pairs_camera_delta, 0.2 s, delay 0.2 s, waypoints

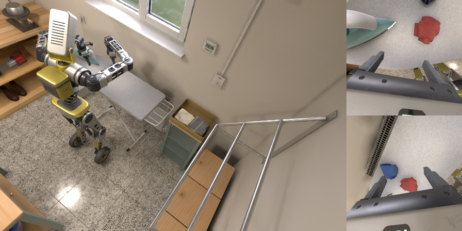R -525 -491 1661, -4 56 83, 15 82 -55, 100. L -767 -495 1652, -6 51 86, 50 75 -42, 104. Base. Camera 2195, 18 -57 -80

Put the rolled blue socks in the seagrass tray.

R: position x=-2 y=-1 z=-1 rotation rx=+0.2 ry=+0.1 rz=+0.0 | L: position x=-1 y=+1 z=-1 rotation rx=+0.2 ry=-0.3 rz=-0.5 | base forward=+14 left=+0 turn_left=-1.7
